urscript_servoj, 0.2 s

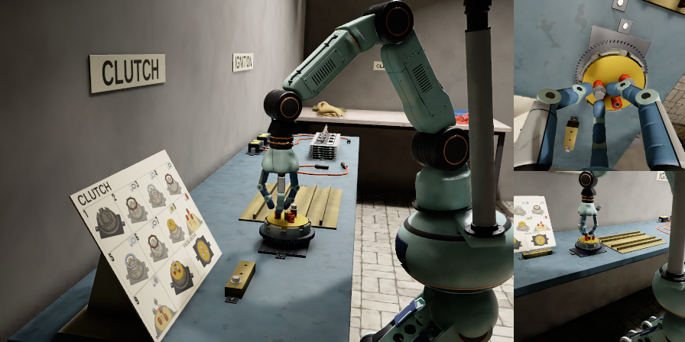R joints -28 17 107 -6 48 -129, 392 215 95, 0 0 -100, -94 33 0, 22, tips 0 -19 147, 17 9 147, -17 9 147. Torso joints 249. Base. Camera 290 1419 476, 13 -96 -24, -99 -14 3
servoj([-0.4943, 0.2978, 1.8650, -0.1047, 0.8435, -2.2434])
rq_move(215)
set_thumb([0.000, -0.019, 0.147])
set_index([0.017, 0.009, 0.147])
set_middle([-0.017, 0.009, 0.147])
set_torso([0.249])
set_base([0.000, 0.000, 0.0000])

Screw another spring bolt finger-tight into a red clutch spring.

servoj([-0.4939, 0.2973, 1.8660, -0.1053, 0.8422, -2.2734])
set_thumb([0.000, -0.019, 0.146])
set_index([0.017, 0.010, 0.147])
